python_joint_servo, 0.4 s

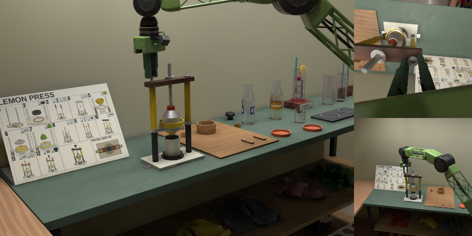R joints -12 44 53 0 83 -145, 1009 209 305, -1 1 -100, 38 92 0, 21. Torso joints 560. Base. Camera 626 1560 536, 21 -94 -25, -98 -21 -3
arm.servo_j([-0.215, 0.763, 0.930, 0.006, 1.453, -2.533])
arm.gripper.move(0.021)
torso.move(0.560)
base.move(0.000, 0.000, 0.000)

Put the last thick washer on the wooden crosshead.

arm.servo_j([-0.215, 0.763, 0.956, 0.006, 1.426, -2.533])
arm.gripper.move(0.018)
